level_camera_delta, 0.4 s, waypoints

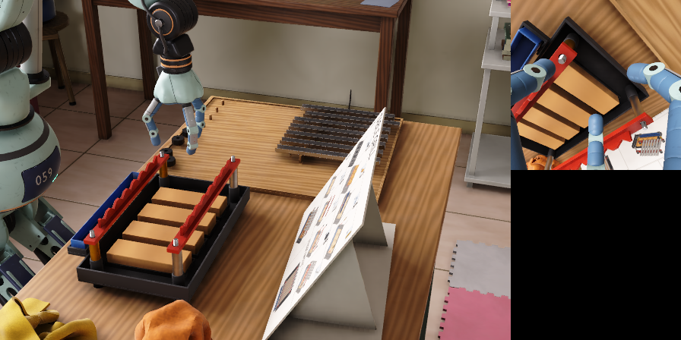R -151 660 1322, 2 100 -2, 100 -2 -6, 77, tips 0 -53 147, 38 22 147, -37 21 147. Base. Camera 1585, 0 48 87, 100 1 0

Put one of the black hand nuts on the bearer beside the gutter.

R467534593501486502466t500518500i484490500m515491500
